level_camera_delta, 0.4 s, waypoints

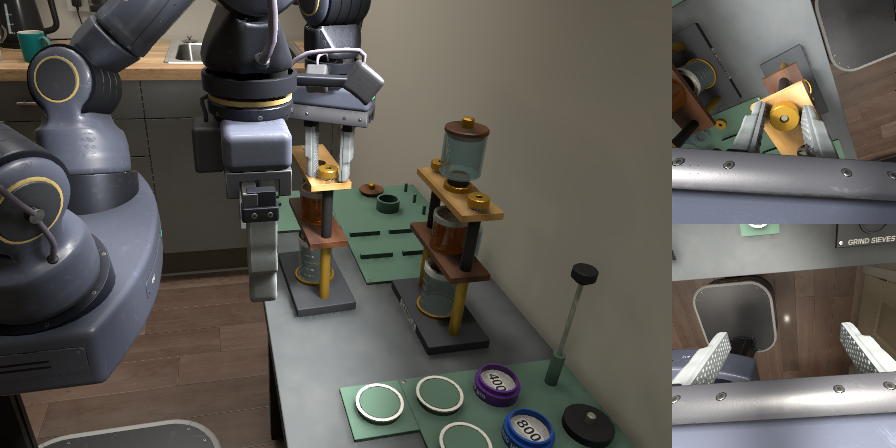R -61 231 385, 0 100 0, 22 0 -97, 110. L 0 271 669, 0 100 0, -96 0 28, 35. Base. Camera 503, 2 47 88, 100 -4 0

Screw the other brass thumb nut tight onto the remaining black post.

R500500500500500500500 L500453512500498500505 B500500500
